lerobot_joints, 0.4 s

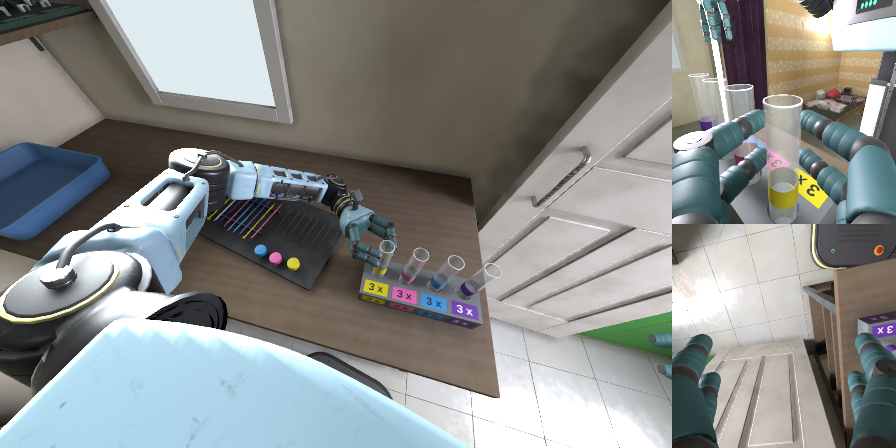R joints 24 125 -18 126 -58 80 110, 327 -385 251, 0 0 -100, 0 100 0, 112, tips 19 -66 131, 19 66 131, -19 66 131, -19 -66 131. L joints 72 40 -104 79 -5 82 151, 376 46 138, -56 -83 1, -83 56 -1, 23, tips 19 19 130, 19 -21 131, -19 -20 131, -19 19 131. Torso joints 653. Base. Head 26 53. Camera 119 31 565, 53 26 -80, 44 -90 0
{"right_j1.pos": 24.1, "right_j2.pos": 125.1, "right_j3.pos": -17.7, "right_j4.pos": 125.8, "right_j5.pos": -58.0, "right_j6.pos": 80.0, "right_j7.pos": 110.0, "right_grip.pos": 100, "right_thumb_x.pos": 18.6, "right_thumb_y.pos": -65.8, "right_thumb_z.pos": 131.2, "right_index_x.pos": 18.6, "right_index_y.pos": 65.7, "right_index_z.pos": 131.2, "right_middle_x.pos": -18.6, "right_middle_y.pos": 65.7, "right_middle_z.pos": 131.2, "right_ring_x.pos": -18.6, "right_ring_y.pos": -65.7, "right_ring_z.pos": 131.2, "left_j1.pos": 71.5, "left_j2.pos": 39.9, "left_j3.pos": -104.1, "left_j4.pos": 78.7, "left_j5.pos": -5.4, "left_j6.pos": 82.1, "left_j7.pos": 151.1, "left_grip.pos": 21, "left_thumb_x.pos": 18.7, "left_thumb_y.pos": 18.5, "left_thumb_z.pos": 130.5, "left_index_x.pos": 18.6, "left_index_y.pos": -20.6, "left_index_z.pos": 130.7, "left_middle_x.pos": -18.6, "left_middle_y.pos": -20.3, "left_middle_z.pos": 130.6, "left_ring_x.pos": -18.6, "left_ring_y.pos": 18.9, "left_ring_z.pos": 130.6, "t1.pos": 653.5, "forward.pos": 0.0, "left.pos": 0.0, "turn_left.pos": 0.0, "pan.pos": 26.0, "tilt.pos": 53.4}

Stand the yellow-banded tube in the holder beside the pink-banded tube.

{"right_j1.pos": 24.1, "right_j2.pos": 125.1, "right_j3.pos": -17.6, "right_j4.pos": 125.7, "right_j5.pos": -58.0, "right_j6.pos": 80.0, "right_j7.pos": 110.0, "right_grip.pos": 100, "right_thumb_x.pos": 18.6, "right_thumb_y.pos": -65.8, "right_thumb_z.pos": 131.2, "right_index_x.pos": 18.6, "right_index_y.pos": 65.7, "right_index_z.pos": 131.2, "right_middle_x.pos": -18.6, "right_middle_y.pos": 65.7, "right_middle_z.pos": 131.2, "right_ring_x.pos": -18.6, "right_ring_y.pos": -65.7, "right_ring_z.pos": 131.2, "left_j1.pos": 71.5, "left_j2.pos": 39.8, "left_j3.pos": -104.1, "left_j4.pos": 78.6, "left_j5.pos": -5.4, "left_j6.pos": 82.1, "left_j7.pos": 151.0, "left_grip.pos": 24, "left_thumb_x.pos": 18.7, "left_thumb_y.pos": 22.1, "left_thumb_z.pos": 130.7, "left_index_x.pos": 18.6, "left_index_y.pos": -23.9, "left_index_z.pos": 130.8, "left_middle_x.pos": -18.6, "left_middle_y.pos": -23.6, "left_middle_z.pos": 130.7, "left_ring_x.pos": -18.6, "left_ring_y.pos": 22.4, "left_ring_z.pos": 130.7, "t1.pos": 653.5, "forward.pos": 0.0, "left.pos": -0.2, "turn_left.pos": 0.0, "pan.pos": 26.0, "tilt.pos": 53.4}
